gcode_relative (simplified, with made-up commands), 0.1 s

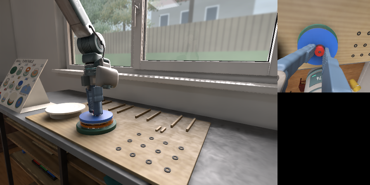R 461 -108 73, -8 -13 -99, -52 -84 15, 25. Camera 14 -411 251, 94 30 -19, 31 -95 3

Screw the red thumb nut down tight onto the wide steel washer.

G91 G1 X-1.4 Y1.0 Z0.0 A0.0 B0.0 C-7.0 S14.0
